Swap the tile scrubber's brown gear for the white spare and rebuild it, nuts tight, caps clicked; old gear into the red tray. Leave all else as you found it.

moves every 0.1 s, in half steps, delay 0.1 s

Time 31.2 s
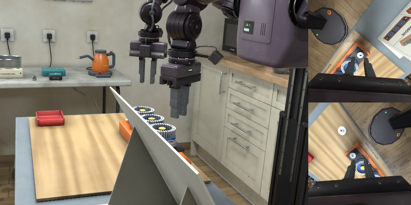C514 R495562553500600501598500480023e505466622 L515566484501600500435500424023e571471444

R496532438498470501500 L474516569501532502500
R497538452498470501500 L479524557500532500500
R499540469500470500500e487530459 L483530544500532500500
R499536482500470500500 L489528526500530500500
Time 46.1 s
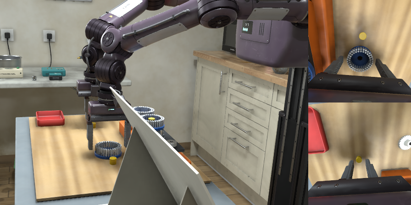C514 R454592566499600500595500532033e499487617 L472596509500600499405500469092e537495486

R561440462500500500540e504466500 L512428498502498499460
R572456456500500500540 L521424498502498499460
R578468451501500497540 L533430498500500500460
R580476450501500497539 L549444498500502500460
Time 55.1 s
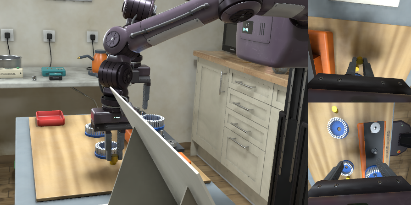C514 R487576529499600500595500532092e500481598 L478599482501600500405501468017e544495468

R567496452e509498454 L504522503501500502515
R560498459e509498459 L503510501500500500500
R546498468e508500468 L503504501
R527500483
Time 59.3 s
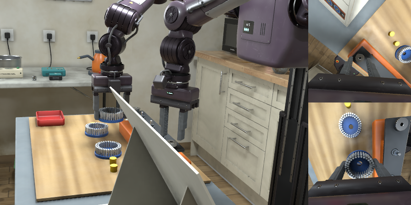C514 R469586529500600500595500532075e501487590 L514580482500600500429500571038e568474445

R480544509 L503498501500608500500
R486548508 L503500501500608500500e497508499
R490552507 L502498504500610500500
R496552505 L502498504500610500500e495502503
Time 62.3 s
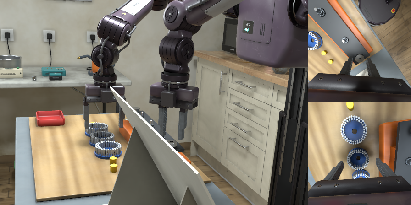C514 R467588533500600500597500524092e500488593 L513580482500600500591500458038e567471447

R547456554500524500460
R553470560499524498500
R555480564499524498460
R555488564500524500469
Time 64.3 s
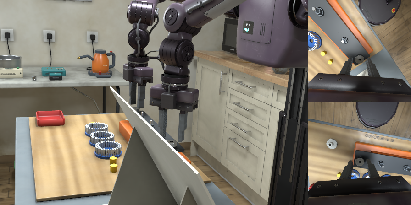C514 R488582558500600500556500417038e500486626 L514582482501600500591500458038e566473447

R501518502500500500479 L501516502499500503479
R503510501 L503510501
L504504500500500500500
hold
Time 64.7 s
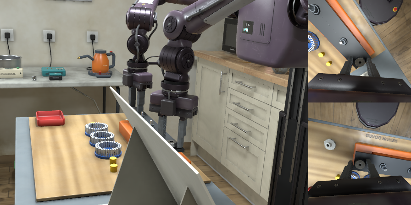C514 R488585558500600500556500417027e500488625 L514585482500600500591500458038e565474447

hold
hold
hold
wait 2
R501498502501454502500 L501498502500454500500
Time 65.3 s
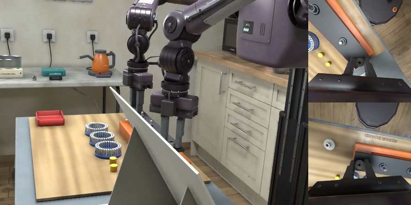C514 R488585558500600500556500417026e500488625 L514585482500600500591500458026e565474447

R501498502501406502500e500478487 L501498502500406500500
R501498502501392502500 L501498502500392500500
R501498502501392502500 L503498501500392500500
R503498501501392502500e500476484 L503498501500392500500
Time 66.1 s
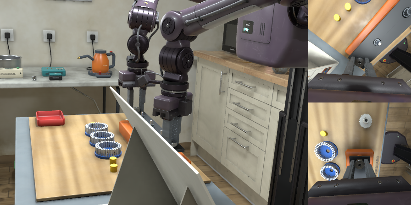C514 R488585558500600500581500558026e501478621 L513585482500600500539500592026e568484442

R504498503500390500500 L505498504500392500500
R504498503500390500500e501492488 L505498504500390500500
R504498503498392501500 L505498504500392500500
R504498503498392501500e498504496 L505498504500392500500e502514499
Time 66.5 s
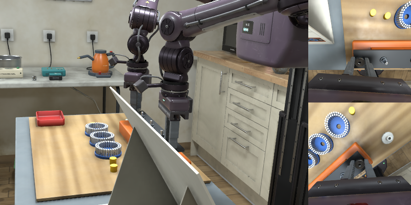C514 R488585558500600500511500599026e502475619 L513585482500600500458500591026e569489441

R504498503500390500500 L505498504500392500500e496496502
R504498503500390500500e498504496 L505498504500392500500
R504498503500392500500 L504498507500392500500e495504503
R505498504500392500500e498508501 L504498507500390500500e493496504
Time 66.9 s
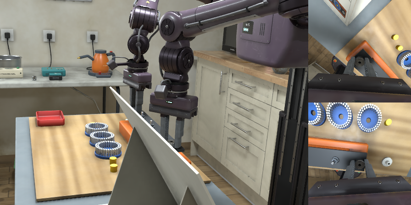C514 R488585557500600500433500575026e502474619 L513585481500600500404500529026e569489441

R505498504500392500500 L504498507500392500500e495500503
R505498504500392500500e497506499 L504498507500392500500e496500505
R505498504500390500500 L503498505501392502500e494496506
R503498505500390500500e498506501 L501498506501392502500
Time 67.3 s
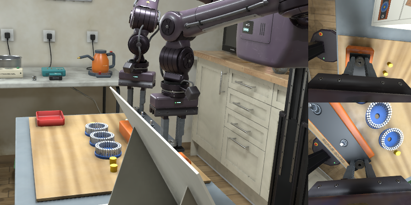C514 R488585557500600500400500500026e502474619 L514585481500600500414500449026e569488441

R503498505500392500500 L501498506501390502500e496506502
R502498504500392500500e499506498 L501498506500390500500e492500502
R502498504500398500510 L500498504500398500510
R502498504500434500509 L500498504500434500509
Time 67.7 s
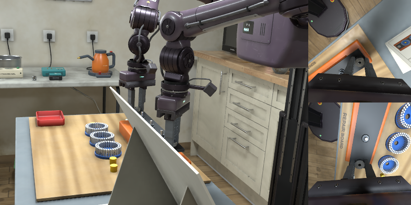C514 R488585557500600500431500427026e502475619 L514585482500600500479500402026e569489441

R502498504500474500500 L500498504501474502500
R502498504500494500500
hold
R501498502500500500500
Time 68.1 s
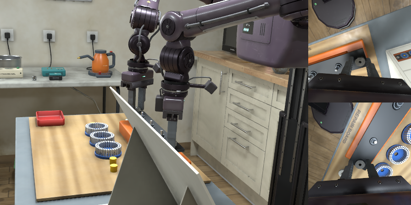C514 R489585558500600500440500420035e502474619 L514585482500600501490501400035e569490441

hold
hold
hold
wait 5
R502500499500546500500 L503498501500546500500e492488507
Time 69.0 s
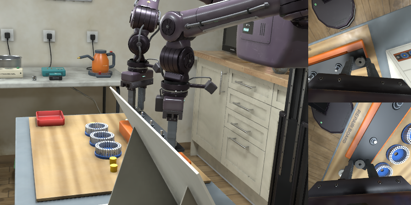C514 R488585558500600500440500420035e502474619 L514585482500600501490501400035e569490441

R502500499500594500500 L503498501499592498500
R501500502500608500500 L501498502500606500500
R501498502500608500500 L501500502500608500500e490482510
R501498502498608501500 L503498501498610501500
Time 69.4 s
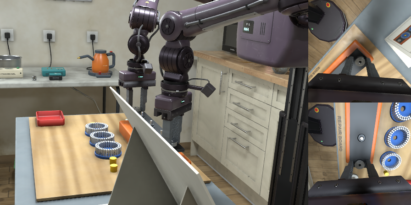C514 R488585558500600500404500473035e501479621 L514585482501600500432501427035e568486442

R503500501500608500500 L503498501500610500500
R503500501500610500500 L503498501500608500500e489480513
R502498499501610502500 L500498500500608500500
R503498501500608500500 L503498501500608500500
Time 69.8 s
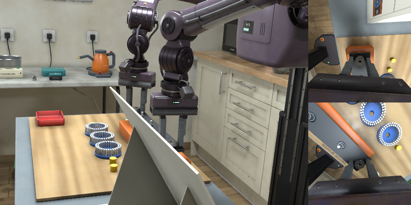C514 R488585557500600500416500554035e500485624 L514585482500600500400500502035e567481444

R503500501500608500500e499518503 L503498501500608500500e491480512
R503500501500608500500 L501498502500610500500
R503498501500608500500e498506496 L503498501500610500500e496494505
R501498502500610500500e499498498 L502498499500608500500
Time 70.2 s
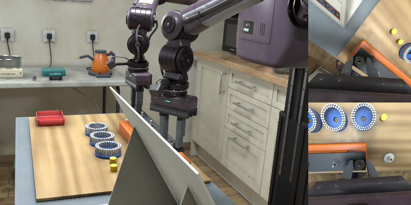C514 R488585557500600500483500599035e500488625 L514585482501600499435501576035e566478445

R502498499500610500500 L502500499500608500500e496500502
R503500501500608500500e499500494 L503500501500608500500
R501500502500608500500 L503500501500608500500e496506502
R503498501500608500500e499498494 L503498501500610500500e499510498
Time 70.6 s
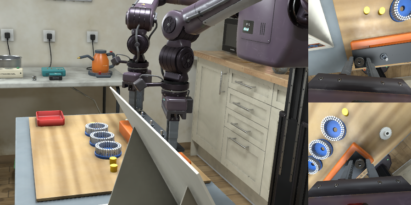C514 R488585557500600500562500579035e500488625 L514585482500600499512501599035e566477445

R504500503500610500500e499498494 L502498499500608500500
R502498499500610500500 L503498501502608499500e496502502
R503498501500608500500e499500494 L503498501501610497500
R501500502500608500500e499498494 L502498499500610500500e496506502
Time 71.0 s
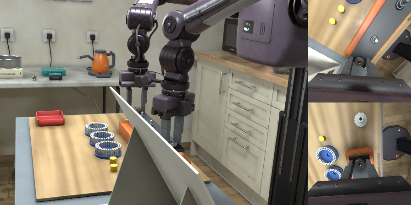C514 R488585557500600500600500506035e500488625 L514585482500600500582500557035e566477446

R500498500500602500482 L501498502500602500482
R503500501500566500500e499506494 L503500501500566500500
R503498501500526500500 L501498502500526500500
L503498501500506500500
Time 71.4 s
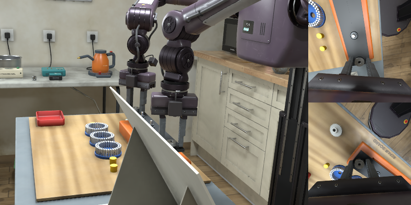C514 R488585557500600500586500448035e500489625 L514585482500600500600500499027e566477446

R503498501500502500500
hold
hold
hold
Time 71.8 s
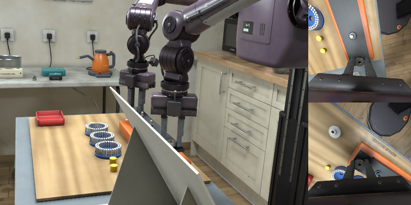C514 R488585557500600500585500447026e500489625 L514585482500600500600500498027e566476446

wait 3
L504498498
hold
hold
R503498501500454500500e499490494 L504496498500454500500
R503498501500408500500 L504496498500408500500
R503498501500394500500e501478488 L504496498500392500500
R501498502500392500500 L504496498498390501500
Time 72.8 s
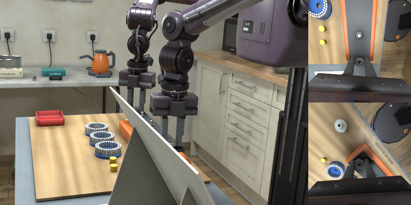C514 R488585557500600500599500489026e500485624 L514585482500600500591500541027e567480444

R501498502500392500500 L504496498498390501500
R501498502500392500500e501476486 L504496498498388501500
R501498502500392500500 L504496498498388501500
R501498502500392500500 L504496500498390501500
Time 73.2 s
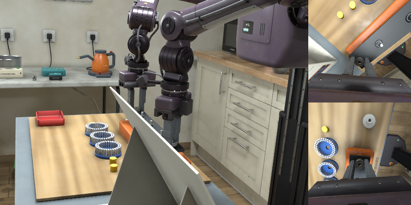C514 R488585557500600500575500566026e501480622 L513585482500600500530500595027e568485442

R501498502501392502500e501476481 L504496500498390501500e502516499
R500498500501392502500 L504496500498390501500
R500498500501392502500 L504496500498390501500e496510502
R500498500500392500500e500496491 L504496500500388500500e495498503
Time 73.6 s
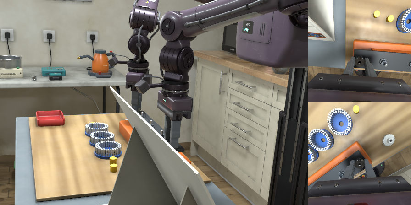C514 R488585558500600500502500600026e502475619 L513585482500600500449500586027e569488441

R500498500500392500500e497508495 L504496500500390500500
R500498500499392503500e498504496 L504496500500390500500e496506502
R499498498499392503500e498504496 L504496500500390500500e496496505
R499498498500392500500 L503496501500390500500
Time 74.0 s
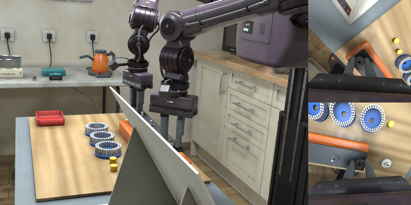C514 R488585558500600500428500569026e501475619 L514585482500600500402500520027e569488441

R501498497500392500500e500504496 L503496501500390500500e492500502
R501498497498392501500 L503496501500390500500e496494502
R501498497498392501500e500498496 L503496501498390501500
R501498497500392500500e498506496 L503496501498390501500e493496504
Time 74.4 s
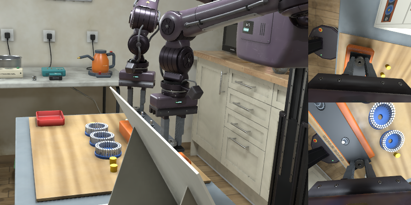C514 R488585558500600500400500493026e502474619 L514585482500600500420500440027e569489441

R501498497500392500500 L503496501499392503500e498494501
R504498498498392501500e499502498 L503496501499392503500
R504498498500392500500 L502496499500390500500e494496506
R504498498500398500510 L502496499500398500510
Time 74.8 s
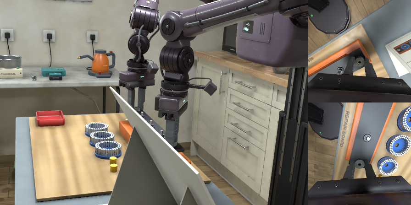C514 R488585558500600500438500422026e502474618 L514585482500600500491500400027e569488441

R504498498500434500509 L502496499498434501508
R504498498500474500500 L502496499498472501500
R504498498500492500500
R503498501 L504498500500500500500
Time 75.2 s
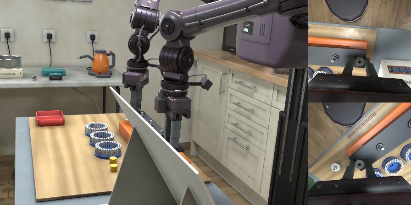C514 R488585557500600500474500403035e502472617 L513584482500600499532499405035e569489441

hold
hold
hold
hold
R501498502500548500500 L501500502500546500500e492488507
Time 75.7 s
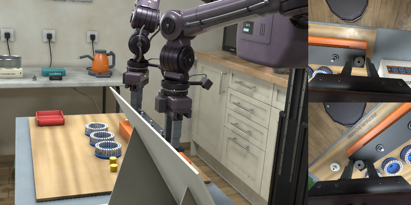C514 R488585557500600500475500403035e502472617 L514584481500600500532500405035e569489441

R501498502499594498500 L501500502500592500500
R504500503499608498500 L501498502500608500500
R504500503500608500500 L504498503500610500500e491480509
R503498501500608500500 L501498502500610500500
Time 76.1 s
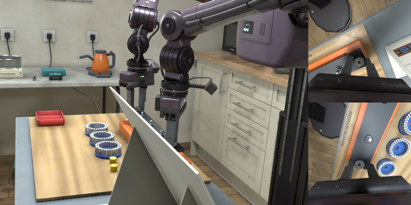C514 R488585557501600500414500448035e501477620 L514585482500600500457500410035e568485442

R503498501500608500500 L501498502500608500500
R501500502500608500500 L503500501500608500500e491480512
R501500502500610500500 L503500501500608500500
R501498502500610500500 L501498502500608500500
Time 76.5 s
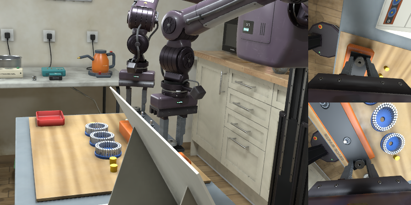C514 R488585557501600500404501529035e500483624 L514585482500600500404500471035e567480444

R503498501500608500500e498516505 L501498502500610500500
R503500501500608500500 L503498501500610500500e496492505
R503500501500608500500 L503498501500608500500
R503498501500608500500 L503500501500608500500e496500502
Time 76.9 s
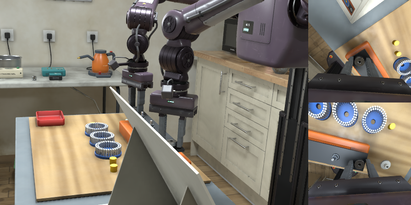C514 R488585557500600499457501590035e500487625 L514585482500600500415500552035e566477445

R503498501500608500500e499508498 L501500502500608500500
R501498502502610499500e499500494 L503500501500608500500e494496506
R501498502502610499500e499502494 L503498501500610500500e497508499
R504500503500608500500e499498498 L503498501500610500500
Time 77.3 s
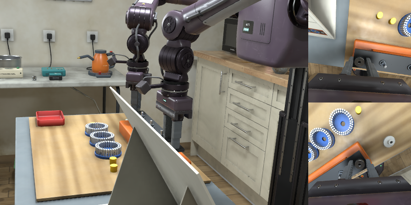C514 R488585558500600500539500592035e500489626 L514585482501600500482500598035e566477445

R503500501500608500500 L503498501500608500500e499506498
R503498501500610500500e499496494 L501498502500608500500
R503498501500608500500 L503500501500608500500e496506502
R500496500500608500500e499500498 L501498502500610500500
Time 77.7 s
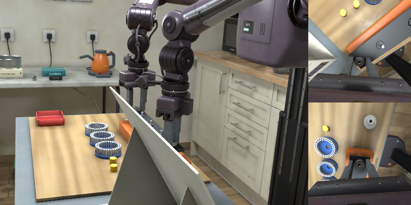C514 R488585557499600499594501533035e500488626 L513585482500600499560500580035e566477445

R502500504499610498500e499498494 L503500501502608499500e499510498
R503498501499608498500 L501498502502608499500
R503500501500602500482e498508496 L503500501500602500483
R503500501500566500500 L501500502500566500500e496500502
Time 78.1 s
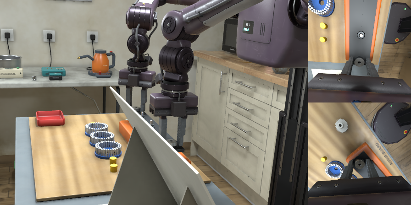C514 R488585558500600500589500454035e500489626 L514585482500600500599500511035e566476446

R501498502500526500500e499498494 L503498501500526500500
L504498498500506500500
R502498499500502500500
L502500499500500500500
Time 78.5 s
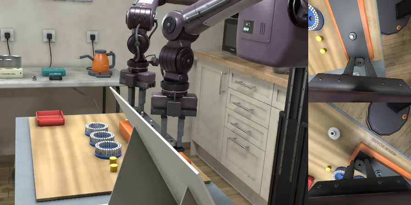C514 R488585558500600500583500443027e500489626 L514585482500600500600500498027e566477445

hold
hold
hold
R501498502500454500500 L502498499500454500500
R501498502500406500500e500482491 L503498501500406500500
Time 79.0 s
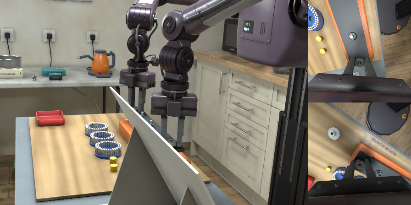C514 R488585558500600500590500455027e500488625 L514585482500600500599500513027e566478445

R501498502500390500500 L503498501498392501500
R501498502498390501500 L503498501498392501500
R503498501498390501500e501476486 L503498501500392500500
R503498501501390502500 L503498501500390500500e499518498
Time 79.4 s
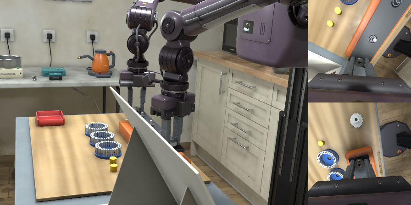C514 R488585558501600499593500537027e501483624 L513585482500600500558500582027e568484442

R503498501499392503500 L503498501498390501500
R503498501499392503500 L503498501498392501500
R503498501499390503500 L504498503500392500500
R503498501498390501500e503472485 L504498503500390500500e500516500
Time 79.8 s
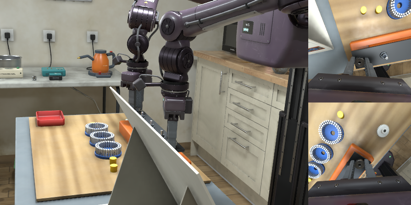C514 R488585558500600500535500594027e501478621 L513585482500600500478500597027e569488441

R503498501498392501500 L504498503500390500500e492502507
R504498503498392501500e501494493 L504498503500392500500e492498507
R504498503498390501500 L504498503500392500500
R504498503498392501500e498506501 L504498503499392498500e493504504
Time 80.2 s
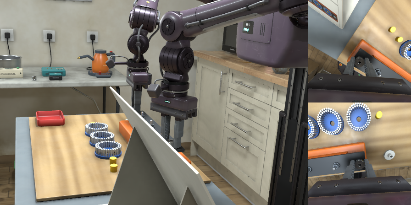C514 R488585557500600500454500589027e502474619 L513585482500600500413500549027e569489441

R504498503498392501500 L504498503499392498500e490494507
R504498503498392501500e499504503 L502498504499390498500
R502498504500390500500 L502498504499390498500e493500504
R502498504500390500500e497506499 L502498504500392500500e494500506
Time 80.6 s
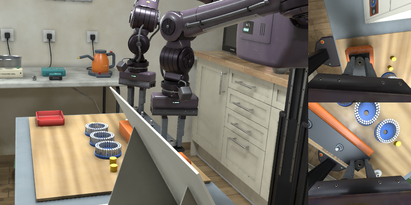C514 R488585557500600500403500525027e502474619 L514585482500600500405500467027e569488441

R502498504500392500500 L502498504500392500500e492504507
R502498504500392500500e499506498 L502498504500390500500e491498505
R502498504500392500500 L502498504500390500500
R502498504500392500500e497504499 L500498504500392500500e495508503
